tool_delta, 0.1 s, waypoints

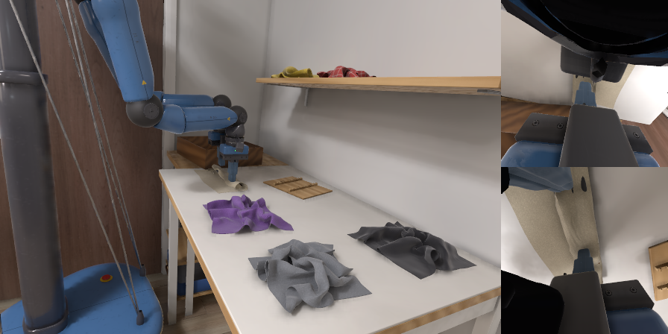R -41 312 1021, 0 100 0, 91 0 42, 0. L -92 282 1122, 6 100 3, -91 6 -42, 0. Base. Camera 336, 2 25 97, 100 -8 0

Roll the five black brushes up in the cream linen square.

R500500502498500500500 L501496503494500500501
